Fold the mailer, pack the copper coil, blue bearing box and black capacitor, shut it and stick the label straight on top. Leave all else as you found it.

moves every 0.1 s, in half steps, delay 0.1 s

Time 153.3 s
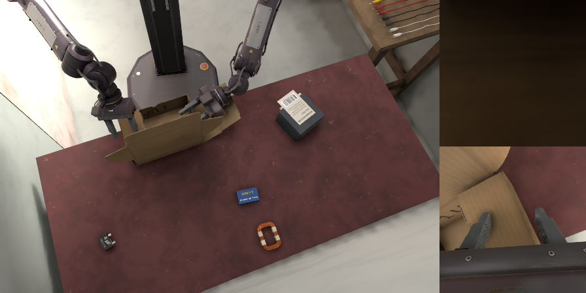C570 R435767353519584449402522500062e364702444 L480772371416528453546489412046e547690449

hold
hold
R504504501497498501507 L503514507501500498494
R508506498497496501508
R511506498496494502500 L501516506
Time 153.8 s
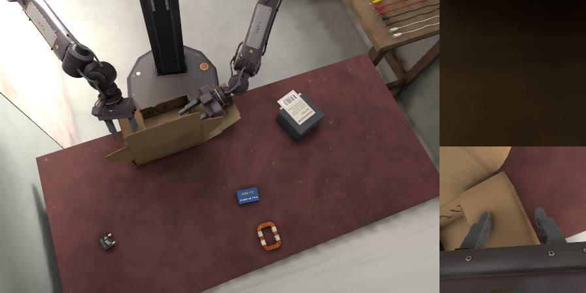C570 R435768353519583448402522498062e364702444 L480772371417528453546489412046e547689449

R513508499
R509520504508508496500
R508536506516518491485 L504512505
R508544503512506501500e530504484
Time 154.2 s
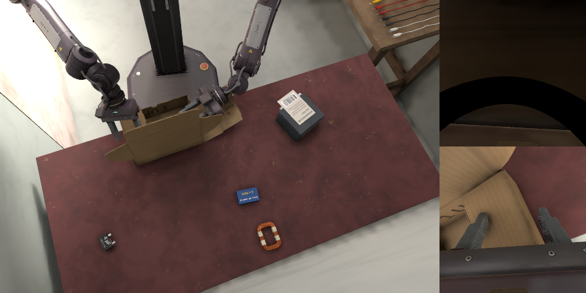C570 R437771353520585450403524501070e366702443 L479773371417528453546489412040e547690449

R507546497507488512477
R503542492504478515500
R501540491503474517470
R500534493502474516500
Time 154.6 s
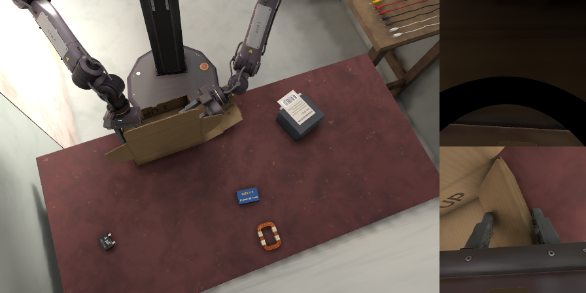C570 R438780352517588456401516494047e372702439 L479773371417528453546489412040e547690449

R505532496503472514490
R502528494502472516500
R502522494501474513488
R497512493502482508500
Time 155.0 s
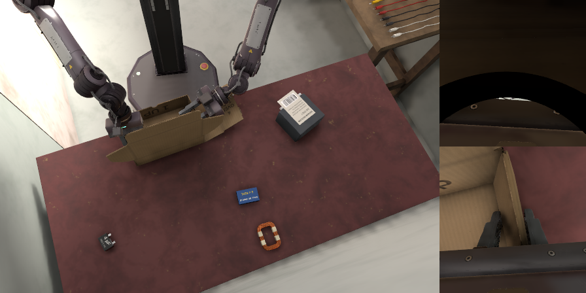C570 R438785350515591461404504473027e376700433 L479773371417528453546489412040e547690449

R497506498499490504490
R493502496498494503500
R491498496499496502493
R487498494499498502500
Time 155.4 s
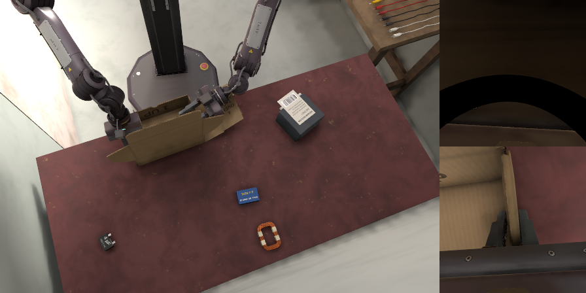C570 R437786349515591462406501465015e377699431 L480773371417528453546489412040e547690449

R486496493499498502500
hold
hold
R489500495498502503496
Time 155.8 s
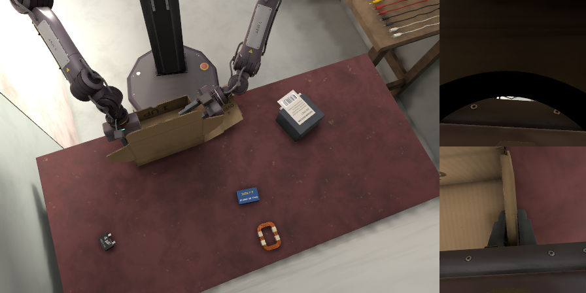C570 R436786349516591463407501463013e376698431 L479773371417528452546489412040e547690449

R491500496498502503490
R491498496499502502495
R493498496498502499495
hold
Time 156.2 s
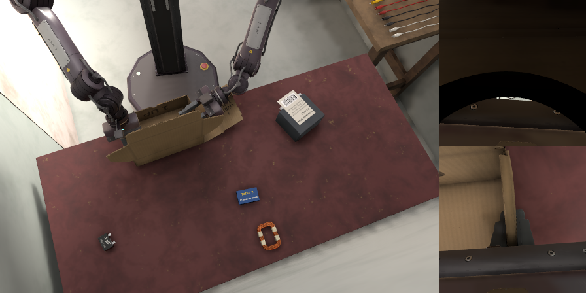C570 R436786349515591462407500463009e376698431 L479773371417528452546489412040e547690449

hold
hold
hold
hold
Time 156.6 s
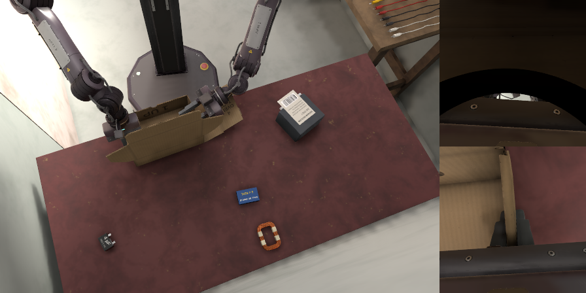C570 R436786349514591462407499463009e376698431 L479773371417528452546489412040e547690449

hold
R491508496496502507506
R489520495493502514500
R489528495492502516500
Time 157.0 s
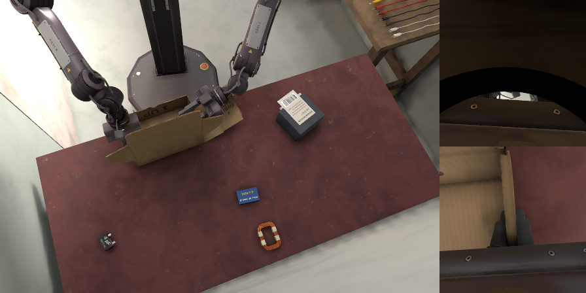C570 R436786349514591462407498462009e377698431 L479773371417528452547489412039e547690449

R488532497495504514506
R488538497498504511506
R488544499
R488542499498504506506
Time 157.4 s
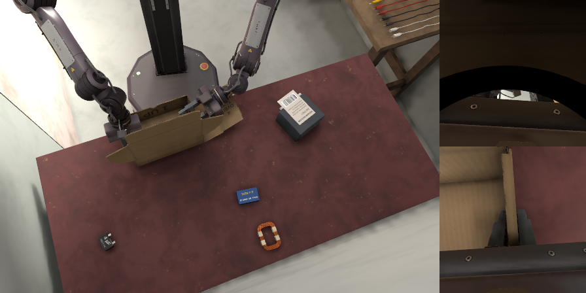C570 R436788348510591460408494462013e379698430 L479773371417528452547489412039e546690449

R491536499499502504506
R493524500499502497500
R494512501502502489500
R496510499502500489500
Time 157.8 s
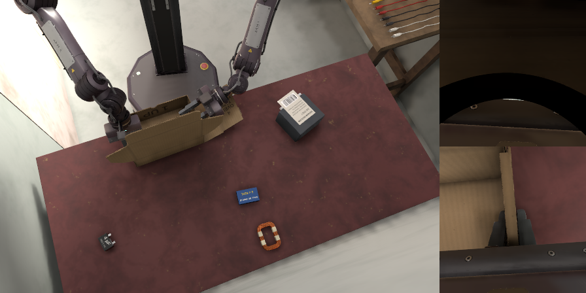C570 R436788348512592461407497463012e379699430 L479773371417528452547489412040e546690449

R496510499499500494506
hold
R494512498497500501506
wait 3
R493512500498500499490 L509512501498488499500
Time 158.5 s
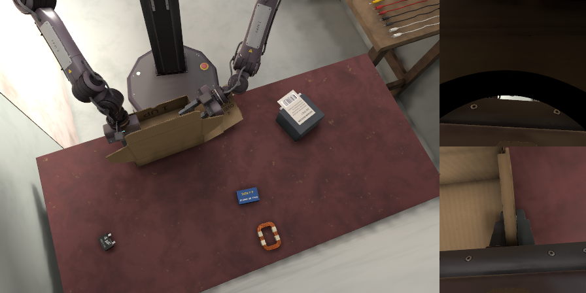C570 R436788348515592463407500463010e378699430 L479773371417528453546490412040e547690449

L514506500500478500500
R494512498 L524474507512480503503
R496512499 L531440521525484510505
L530430530546480522500
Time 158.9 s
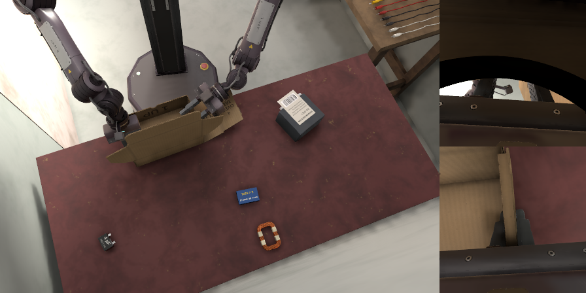C570 R436788348515592463407500463009e378699430 L482771372422529444557494418040e552687451

R498512503 L526446540566474531507
L523454540573472535500
R501512503 L523456540575470536497
L524462536573464538500e539456539
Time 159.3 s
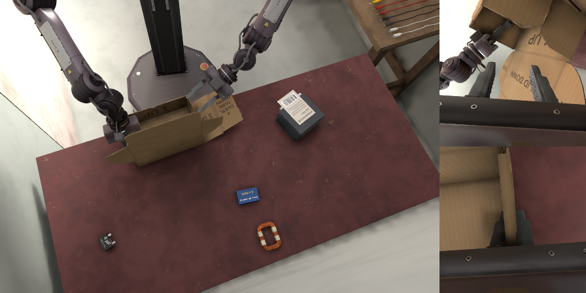C570 R436788348515592463407500463009e378699430 L489757380426539445567540438047e569673459

L526468530571458538488
L526476522566452538500
L525484517562446537489
L525490512555442537500
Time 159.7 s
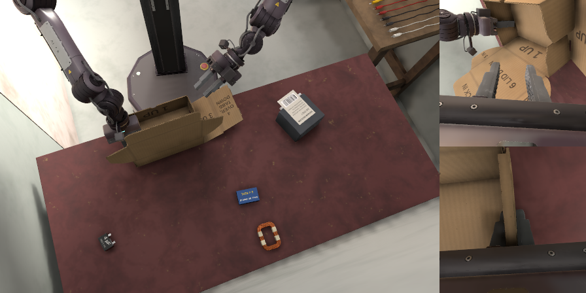C570 R436788348515592463407500463009e378699430 L495749386431547445560580493035e576665469

L527496506548440535493
L528502502544438535500
L530504499540438537495
L530506499536438536500
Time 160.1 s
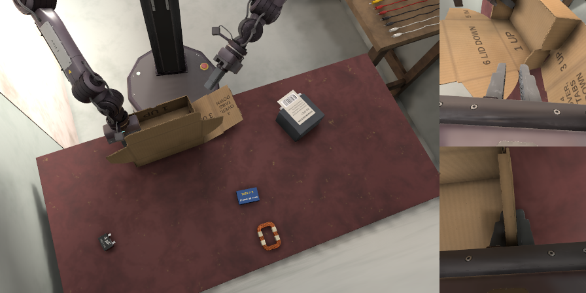C570 R436788348515592463407500463009e379699430 L501748388445553436527585546018e579664477

L531508497534436535496e501500506
L532512495531434536500
L532514495530434535500
L531516497530434535500
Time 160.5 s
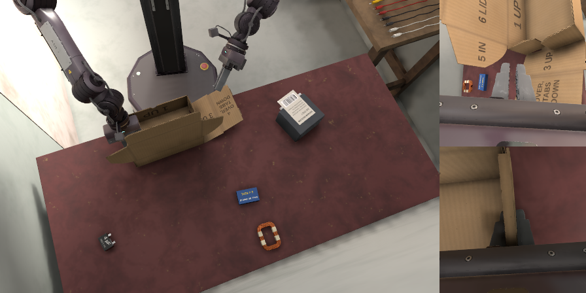C570 R436788348515592463407500463009e379699430 L508749387463558427475569568009e579664479

L531516497527434535491
L534520499524434536500
L535524502521432533500
L534530504519430532500
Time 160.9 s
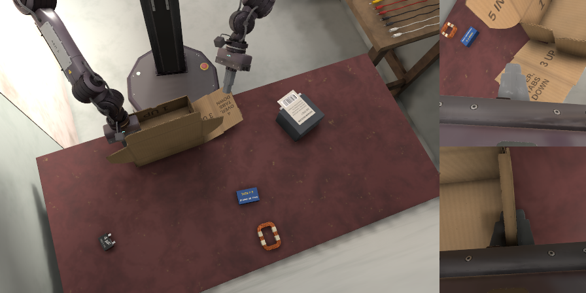C570 R436788348515592463407500463009e379699430 L516752387484566427427542554000e578667480

L534532504515430532500e489520488
L535536505509428530500e487524487
L535542509505428528500e483532489
L533554508505430525500
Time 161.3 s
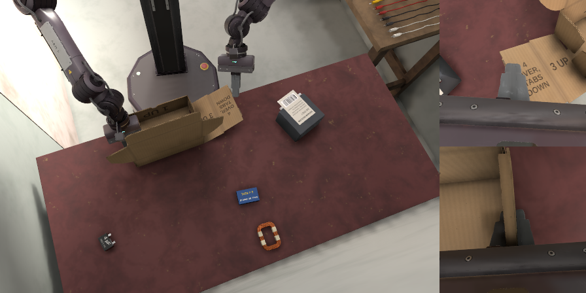C570 R436788348515592463407500463009e379699430 L524759387506573432402517509000e576672478

L532566507504434522500
L521568502502456516500
L510560500500480507500
L503536499
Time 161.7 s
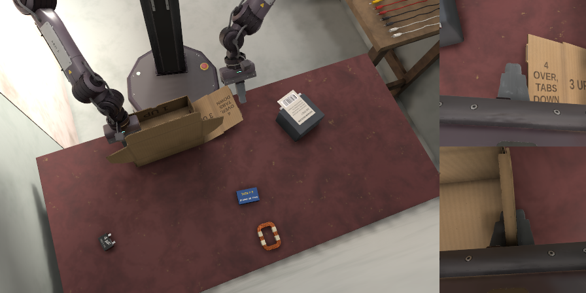C570 R436788348515592463407500463009e379699430 L531773388523577440406501465000e570681476

hold
hold
hold
hold
L500502500
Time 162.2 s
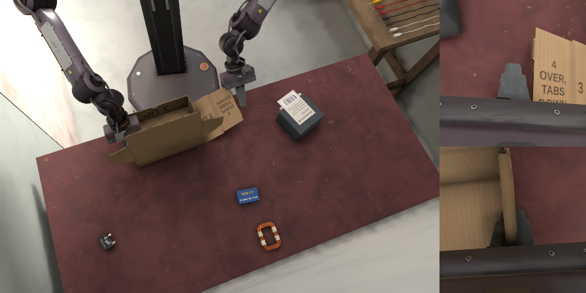C570 R436788348515592463407500463009e379699430 L531777388524577441407500462000e569684475

L492502494
L478502483
L465488476
L461464479
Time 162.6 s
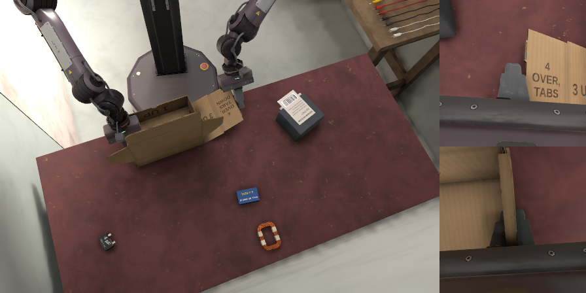C570 R436788348514592463407500463009e379699430 L529777386524577441407501462000e567685474

L450450481499500502500e494498484
L446448480
L449450480500500500510
L449454482500500500507
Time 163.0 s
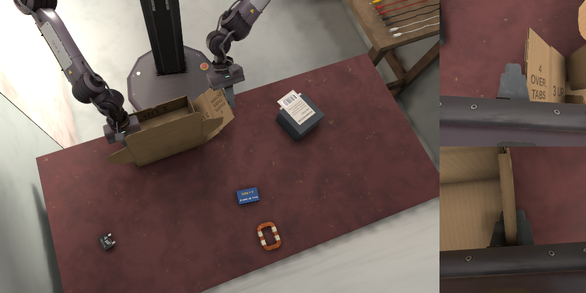C570 R436788348514592463407500463009e379698430 L519766381524577441407500462000e566685471

L447458481500500500515
L444464479
L441470477500500500534
L438476474
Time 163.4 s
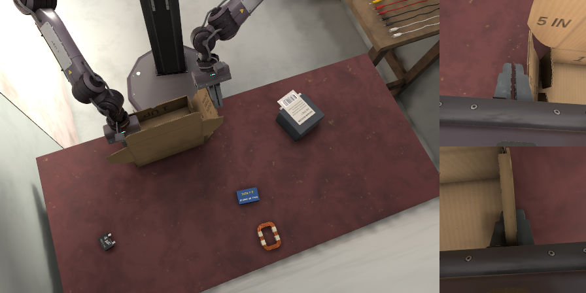C570 R436788348514592464407500463009e379698430 L508757377524577441407500462008e561690467

L440488478497492505540
L448502484494478515531
L457516492493468524529
L462530499494464530500
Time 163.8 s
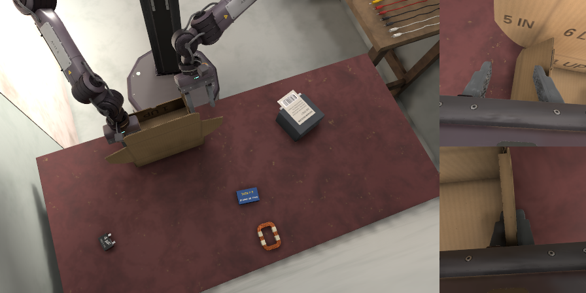C570 R436788348515592464407501463009e379698430 L496755372525578442412492452065e551696462

L464544500498468528500
L467558499504476522500
L471562500508482520490e453528502
L482560502510484517500
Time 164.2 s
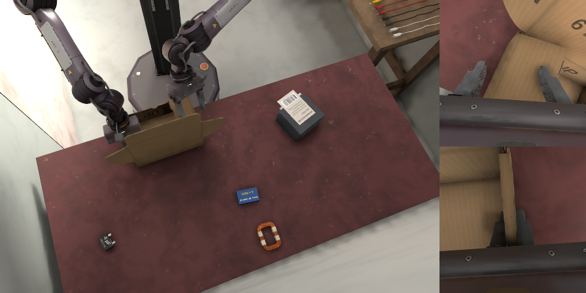C570 R436788348514592463407500464009e379698430 L488765372522582448428477434073e541702462

L492556502510494510482
L499552497512508501500
L499548494513520495489
L500546493514526490500
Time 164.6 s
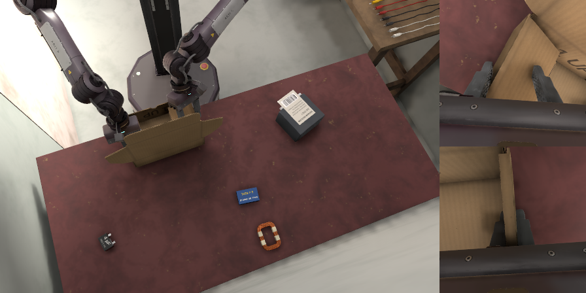C570 R436788348514592463407500464009e379699430 L487776371519587455430480431051e534706462

L500544490514528490490
L502538489511528491500
L501530491510528490488
L504528493511528491500
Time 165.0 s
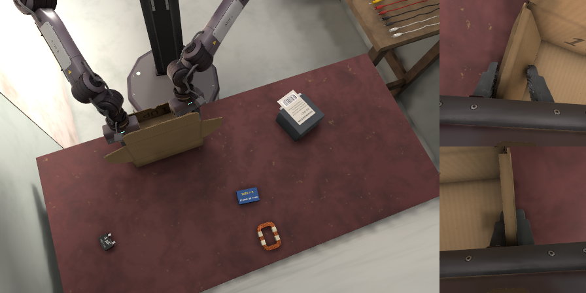C570 R435788348514592463407499464009e379699430 L488783370516590460416491446035e531705459

L503520492508524491490
L508510496504514493489
L512506501502508497490
L515504503503504495490
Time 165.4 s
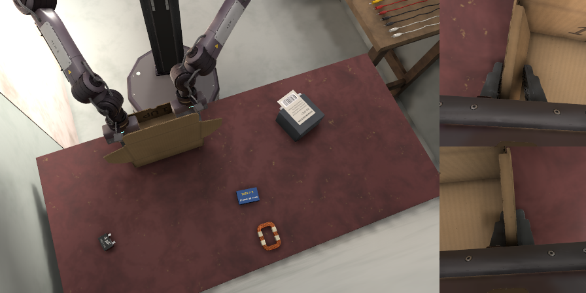C570 R435788348514592463406500465009e379699430 L489785369514591462409496459027e531704457

L517504504503504492490
L521502505503504492490
L521502505502504494490
L515504503503502495490
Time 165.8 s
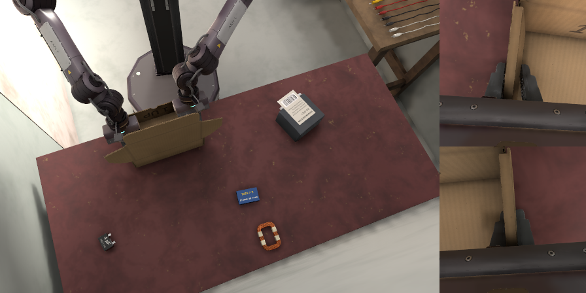C570 R436788348514592463407500464009e379699430 L490785370513591462408497462019e533704458

L512504501503500495491
L509504501502498494492
L509504501501498496493
L507504500502500497494
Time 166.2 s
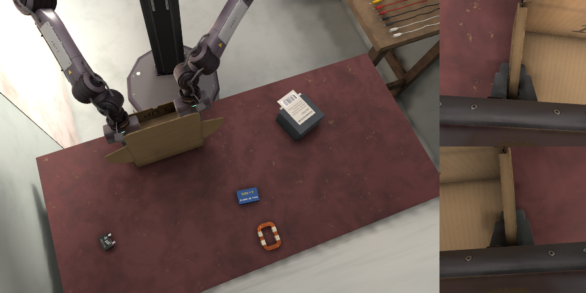C570 R436788348514592463407500464009e379699430 L491785370514591462407499462010e534704458

L506504499501500498495
L506504499501498498495
R501510506497498501506 L506506499501498498497
R499508504494498505500 L507514500503498492500
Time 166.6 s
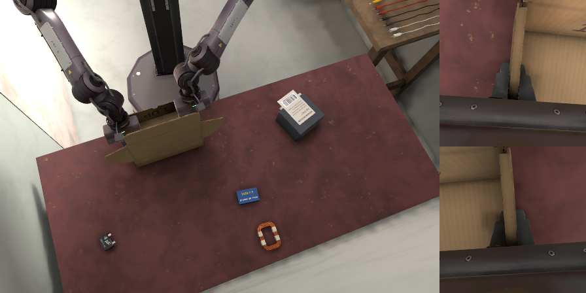C570 R436788348514592463407500464009e379699430 L492785370515592462407500463009e534704458

R497506505491496513500 L509526501506498485500
R498512503491498513500 L509536501506496485506
R501520503493500510506 L509540501505496486506
R501528503 L509538501504496491506
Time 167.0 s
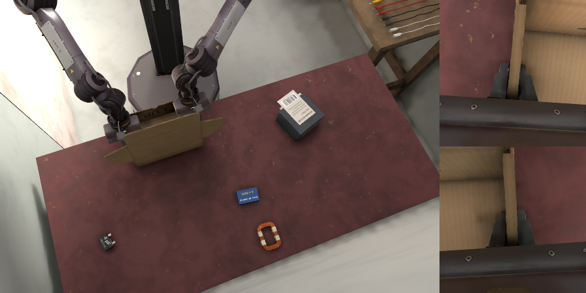C570 R435788348511592462407495462011e379699430 L492787370518591464407504464012e532703456

R501534503494502508506 L506538502503496492506e479496481
R501536503 L506536502
R501536503496502507500
R502526504498502499500 L504524501499496497500
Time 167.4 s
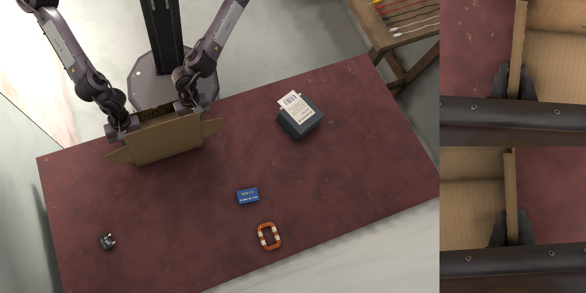C570 R435788348511592461408495462011e381698429 L492788370518592465407505464012e530703454

R504514505501502491500e484502506 L503512499496496507500
R504510505501500491500 L504508498494498505500
L504508498494500501506
R502510504497498498506
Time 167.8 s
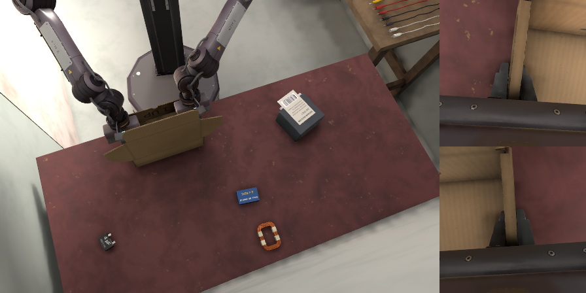C570 R436788348514592463407499464010e379698430 L492788370515592464408500462011e532704456

hold
hold
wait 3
R504510493498502499500 L509508480497506498500
R508508481498506499500 L515506457497510498500
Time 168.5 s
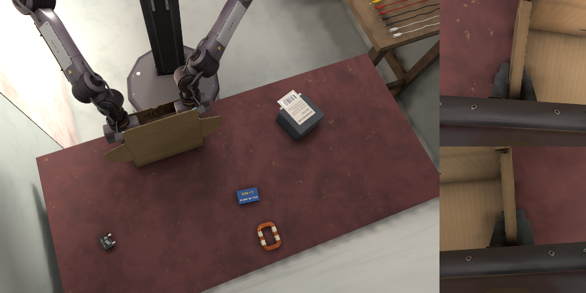C570 R436788348514592463407500464010e379698430 L491788370514592464408500462010e532704456

R510508468497510498500 L519506436497514498500
R511506462497512498500 L520504424497516498500
R513504460497514498500 L521502423497516498500
R511502462497512498500 L519502426496514499500
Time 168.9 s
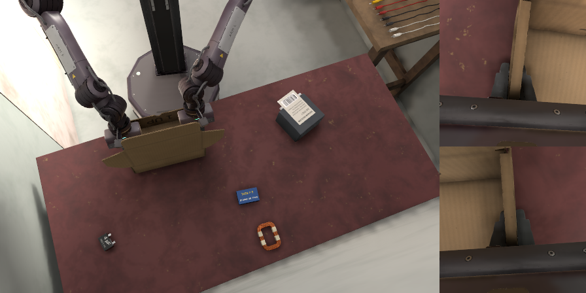C570 R437788342511592462404500473010e386697426 L494788359511592463404500471010e528700449

R510502468497510498500 L517500436496512499500
R509500477496508499500 L515500450497510498500
R505500489 L510500471497506498500
L507500490
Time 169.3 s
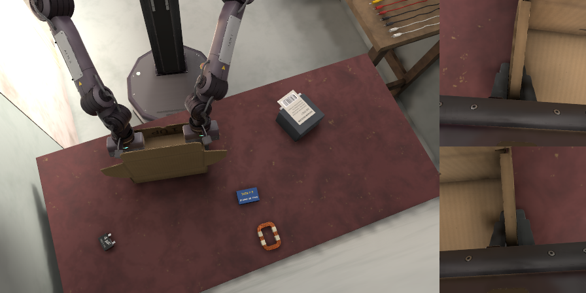C570 R438788334507592461402500483010e394695422 L497788345507592462402499481010e520694439

R503500502497498498500
hold
hold
R502502504498498499520 L506500499498498499520
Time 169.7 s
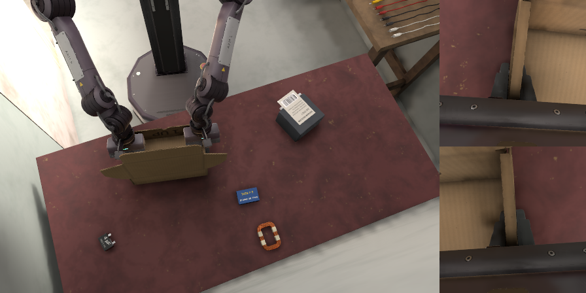C570 R438788333506592460401500484010e395695422 L498788344506592461402499482010e519693438

hold
hold
hold
L503500499
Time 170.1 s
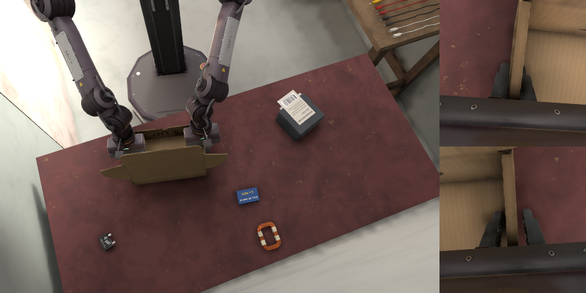C570 R439788333507592460401500483030e394695422 L498788343506592461402499482014e519693438

hold
R498500503 L499498504
R497478512 L498474513e530502509
R494452523 L498446525e559504521
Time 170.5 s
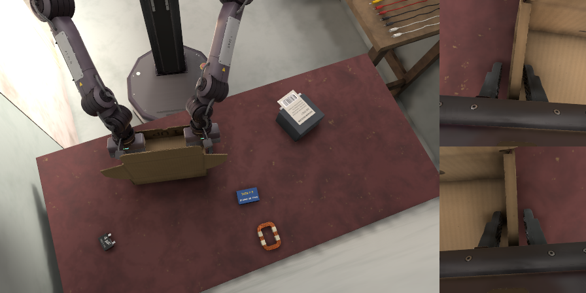C570 R439787334507592460402500483030e394695423 L498787344507592461402500481030e519693438

R493430532 L500422536
R489422538e444500518 L503414546
R482422541e447498517 L511416551500502500500
R474428545500498500504 L521428558500504500505
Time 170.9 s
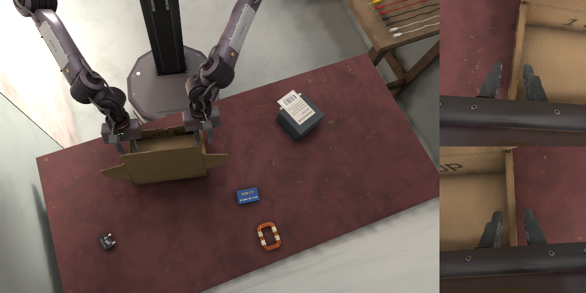C570 R437771341507591459402500483030e381697427 L498770352507591460402500482030e534695445

R466444554502494501500 L533448569500510500500
R459458564502488501510 L542466577503516499510
R455472573503484499500 L550478583503520499500
R453482577503482499505 L552484584503522499510
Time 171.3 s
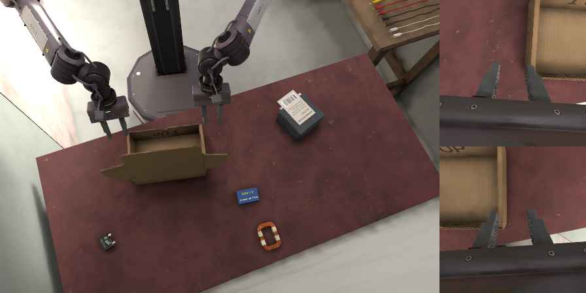C570 R429759353509591460403500476040e368698435 L506759367504592460400500491040e547697458

R450488577503480502500 L552488584504524501500
R450490577504480501505 L552490584504524501505e567464562
R451488576504480501500 L554490585503522499500
R454490571504482501500 L548490579503522499500
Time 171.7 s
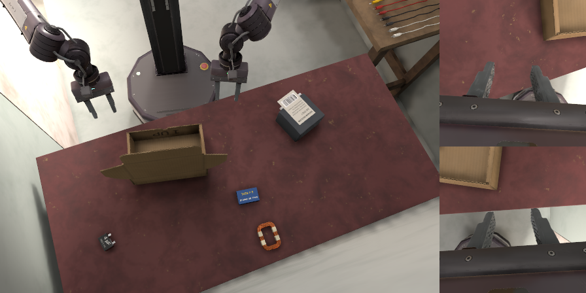C570 R418756370515592464408500462050e353694446 L517755385497592462400500508050e562691473

R472494544502490501500 L528494548502514501500
R492500516500496500500 L509500516
hold
hold
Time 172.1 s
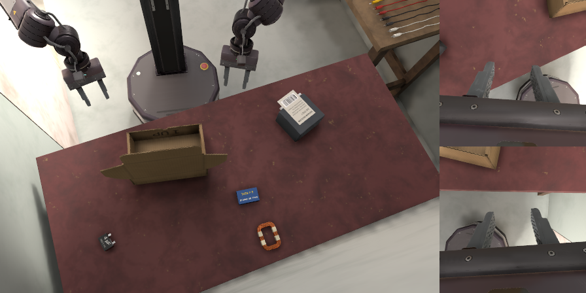C570 R413754378517593466410500455050e344689452 L522754394494593463401500516050e570684482

hold
hold
R498500506 L500500507
R498500506 L499498509
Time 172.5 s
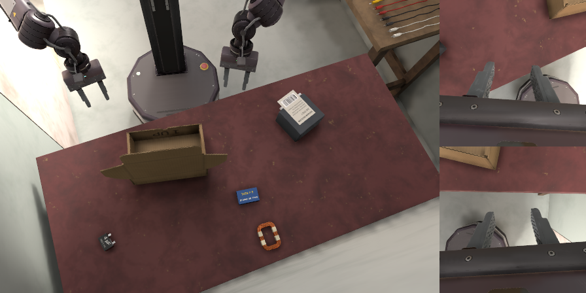C570 R413754378517593466410500456050e344689452 L522754394494593463401500516050e570684482

hold
R499502502 L501502503
R499502502
hold
